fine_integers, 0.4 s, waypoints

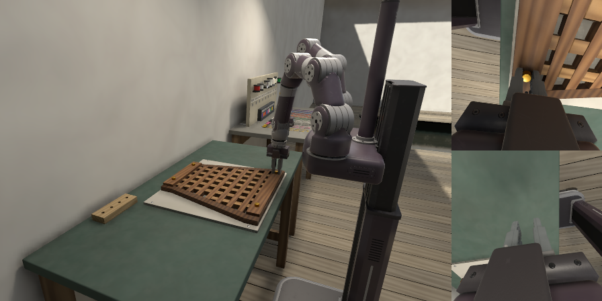R 310 -389 130, 0 0 -100, -100 1 0, 25. L 275 -86 58, 0 0 -100, 100 -1 0, 17. Base. Camera 45 1094 566, 36 -87 -33, -92 -39 1
31004,-38916,13004,-22134,22289,23,2461,27470,-8643,5765,22313,22096,67,1663,0,0,0

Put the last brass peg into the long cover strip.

31012,-38881,13009,-22129,22286,26,2461,27426,-8557,5788,22324,22096,84,3162,15,21,2
